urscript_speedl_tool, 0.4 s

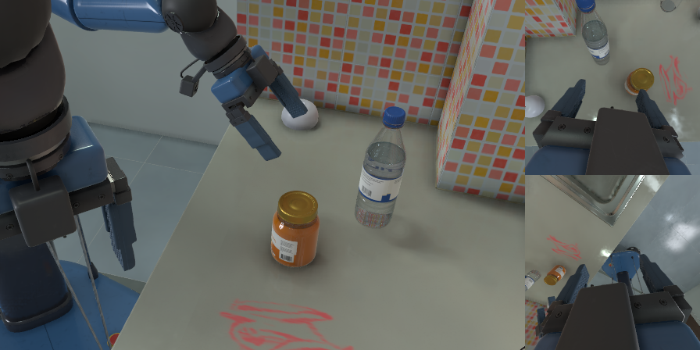R -149 348 292, 0 100 0, -86 0 -51, 94. L 48 493 703, 62 77 -17, -41 13 -90, 94. Camera 1522, 2 64 77, 100 -3 0

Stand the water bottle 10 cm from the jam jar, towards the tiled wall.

speedl(in_tool([0.000, 0.000, 0.000, 0.00, 0.00, 0.00]), a=5) # right
rq_move(0) # right
speedl(in_tool([0.070, -0.065, 0.092, 0.27, 0.51, -0.44]), a=5) # left
rq_move(0) # left
